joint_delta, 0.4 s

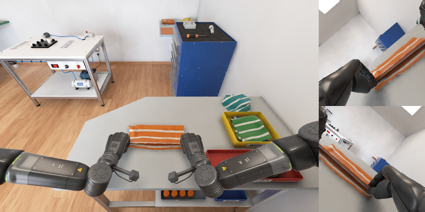R joints 79 37 -125 124 -21 -83 115, 448 -102 30, 56 7 -82, 81 14 57, 0, tips 14 38 126, 17 51 125, 4 49 126, -12 47 122, -27 49 110. L joints 73 47 -118 125 -25 -76 110, 451 141 29, 56 -7 -83, -82 13 -56, 0, tips 16 -40 125, 17 -51 126, 5 -47 126, -13 -47 122, -27 -48 109. Torso joints 278. Base. Head 0 40. Camera 103 0 574, 73 0 -68, 0 -100 0

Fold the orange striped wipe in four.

R500501500501500499499501t503525490i502488495m500494496r500501500l499501500 L499504499503497500500501t501479492i503514495m500505497r500499500l499498500 B500500500
